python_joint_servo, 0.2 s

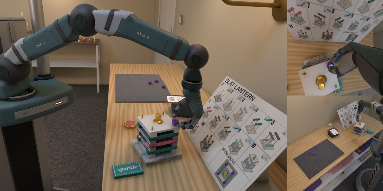R joints -29 52 58 71 23, 583 316 161, -60 -7 -80, 79 8 -60, 21, tips 14 29 124, 21 65 125, 4 65 125. Torso joints 615. Base. Camera 918 -321 545, -57 72 -39, 77 63 5
arm.servo_j([-0.500, 0.904, 1.008, 1.232, 0.394])
arm.gripper.move(0.021)
arm.move_thumb(0.014, 0.029, 0.124)
arm.move_index(0.021, 0.065, 0.125)
arm.move_middle(0.004, 0.065, 0.125)
torso.move(0.615)
base.move(0.000, 0.000, 0.000)

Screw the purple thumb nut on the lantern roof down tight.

arm.servo_j([-0.517, 0.928, 0.965, 1.252, 0.149])
arm.move_thumb(0.015, 0.030, 0.124)
arm.move_middle(0.004, 0.066, 0.125)
